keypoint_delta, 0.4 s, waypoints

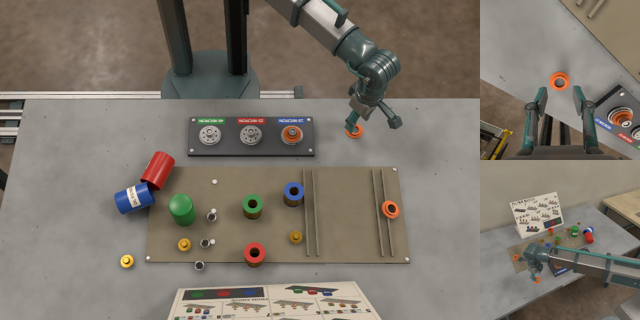R 290 1118 628, 0 100 0, -77 -1 -64, 46. Base. Camera 1167, -2 91 42, 100 2 0

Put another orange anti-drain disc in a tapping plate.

R500536500501501500501501500
